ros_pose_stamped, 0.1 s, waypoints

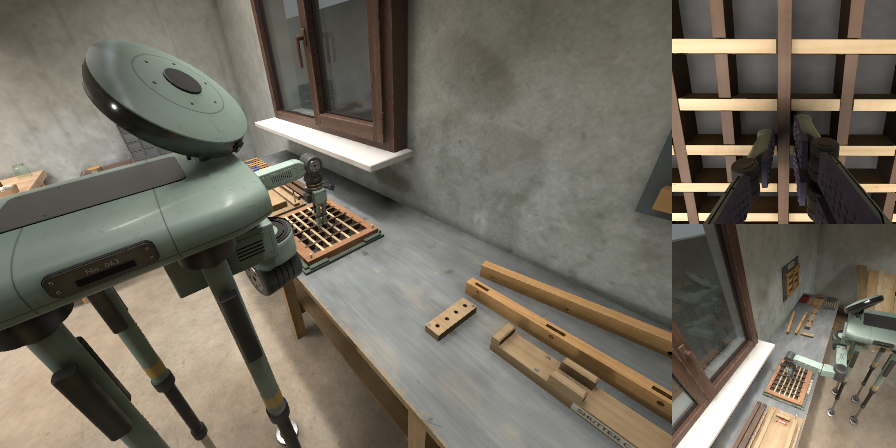R 548 369 47, 0 0 -100, 1 -100 0, 16. Base. Camera 89 -610 672, 41 75 -52, 84 -53 -12
pose: {position: {x: 0.5480, y: 0.3685, z: 0.0473}, orientation: {x: -1.000, y: -0.005, z: 0.002, w: 0.001}}
gripper: {position: 0.0155}
base: {forward: 0.0000, left: 0.0000, turn_left: 0.000}

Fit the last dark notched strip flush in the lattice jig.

pose: {position: {x: 0.5471, y: 0.3681, z: 0.0533}, orientation: {x: -1.000, y: -0.005, z: 0.000, w: 0.001}}
base: {forward: 0.0005, left: 0.0003, turn_left: -0.001}
